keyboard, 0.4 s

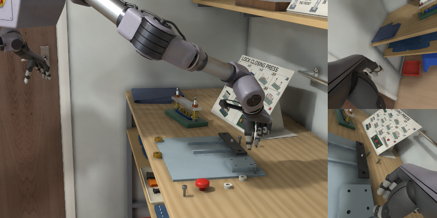R 283 492 1367, 2 100 4, 46 -4 89, 22, tips 15 28 124, 22 65 125, 5 65 125, -11 40 66, -27 38 59. L -542 415 1944, 0 100 0, -61 0 -79, 96, tips 15 12 123, 26 -105 124, 5 -106 125, -16 -106 122, -40 -102 103. Base. Camera 589, 0 27 96, 100 -1 0

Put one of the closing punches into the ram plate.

R> d8 f26 s29
